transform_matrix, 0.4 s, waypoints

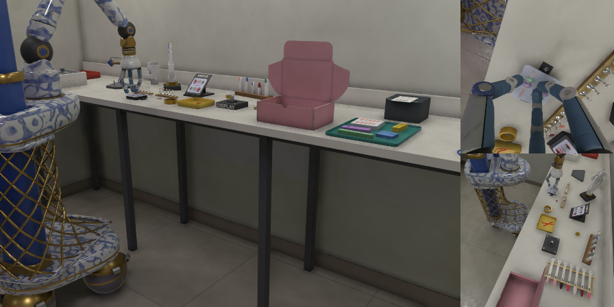R 391 -214 843, 4 -2 -100, 91 -42 4, 18, tips 0 -34 146, 8 4 147, -7 4 147. Base. Camera -1387 -1100 1153, 92 23 -30, 24 -97 -1
matrix: 0.420 0.907 0.038 0.391 0.907 -0.420 -0.017 -0.214 0.001 0.041 -0.999 0.843; gripper: 0.018; thumb: 0.000 -0.034 0.146; index: 0.008 0.004 0.147; middle: -0.007 0.004 0.147
base: 0.000 0.000 0.000

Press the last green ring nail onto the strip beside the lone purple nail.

matrix: 0.412 0.892 0.188 0.405 0.911 -0.403 -0.084 -0.219 0.001 0.206 -0.978 0.842; gripper: 0.017; index: 0.008 0.004 0.146; middle: -0.008 0.004 0.147
